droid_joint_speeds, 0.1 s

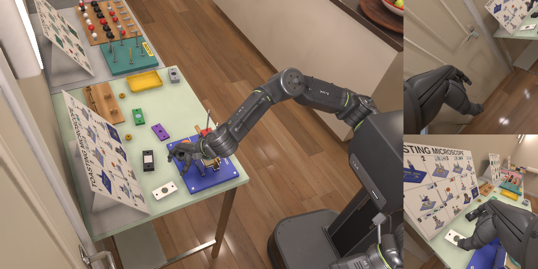R joints 115 17 -127 64 78 -65 126, 729 -182 160, 43 20 -88, 41 -91 -1, 35, tips 13 7 105, 13 72 105, 5 36 62, -8 34 56, -18 33 50. L joints 143 66 -111 112 95 -81 43, 471 280 292, 0 0 -100, -100 4 0, 33, tips 13 -8 105, 12 -70 105, 5 -37 62, -9 -34 56, -18 -33 50. Torso joints 610. Base. Camera 864 415 1046, -22 -61 -76, -96 26 6

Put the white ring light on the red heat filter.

[-0.37, 0.01, 0.03, -0.03, -0.32, 0.16, 0.25, 0.57, 0.000, 0.000, 0.000, 0.000, 0.000, 0.000, 0.000, 0.000, 0.000, 0.000, 0.000, 0.000, 0.000, 0.000, 0.000, 0.01, 0.01, 0.00, 0.01, 0.00, 0.00, 0.00, 0.59, 0.000, 0.000, 0.000, 0.000, 0.000, 0.000, 0.000, 0.000, 0.000, 0.000, 0.000, 0.000, 0.000, 0.000, 0.000, 0.000, 0.000, 0.000, 0.00]
